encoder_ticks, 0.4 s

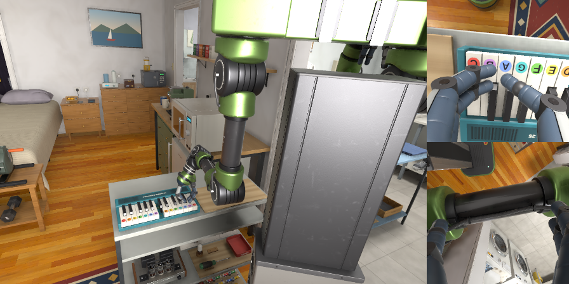R joints -5 77 128 -3 115 2, 274 -199 1612, 0 0 -100, 100 0 0, 126, tips 0 -75 146, 12 74 147, -12 74 147. L joints 26 -5 96 -40 -99 -88, 336 422 924, -7 -5 -100, -55 84 0, 7, tips 0 12 144, 12 -11 145, -12 -12 145. Torso joints 815. Base. Camera -619 191 1641, 92 12 -38, 15 -99 6
1996,2925,3508,2011,3353,2072,126,0,-75,146,12,74,147,-12,74,147,2347,1986,3144,1598,924,1043,7,0,12,144,12,-11,145,-12,-12,145,815,0,0,2048

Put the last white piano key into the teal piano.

1997,2923,3508,2012,3355,2071,126,0,-75,146,12,74,147,-12,74,147,2166,2026,3112,1621,838,1180,38,0,27,145,12,-27,146,-12,-27,146,815,0,0,2048
